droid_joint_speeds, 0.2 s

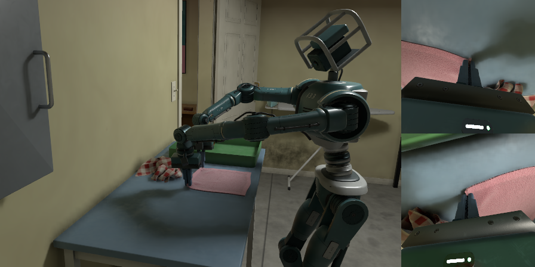R joints 92 18 -115 66 -68 64 -40, 552 -88 28, -5 15 -99, -99 14 7, 3. L joints 85 17 -102 50 -76 77 -68, 589 131 29, -9 -12 -99, 98 -16 -7, 3. Torso joints 460. Base. Camera 459 1408 561, 6 -97 -25, -100 -7 2

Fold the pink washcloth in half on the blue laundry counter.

[0.39, 0.26, -0.10, 0.86, -0.25, -0.20, 0.63, 1.00, 0.28, 0.55, -0.02, 1.13, -0.15, -0.19, 0.57, 1.00, 0.000, 0.000, 0.000, 0.00]
